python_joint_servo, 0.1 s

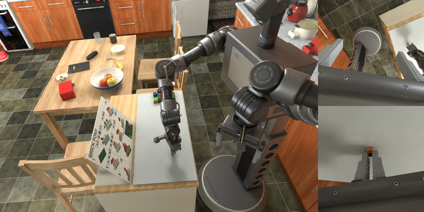R joints 81 -6 -119 78 -61 -3 -12, 474 6 41, 0 0 -100, 13 -99 0, 8. L joints 154 51 -121 135 -80 41 -154, 351 340 462, 0 0 -100, 64 -77 0, 110. Torso joints 879. Base. Camera 656 679 1078, -14 -71 -69, -96 27 -8
right.servo_j([1.416, -0.103, -2.081, 1.363, -1.057, -0.055, -0.210])
right.gripper.move(0.008)
left.servo_j([2.680, 0.893, -2.110, 2.349, -1.394, 0.724, -2.687])
left.gripper.move(0.110)
torso.move(0.879)
base.move(0.000, 0.000, 0.000)

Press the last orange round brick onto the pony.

right.gripper.move(0.000)
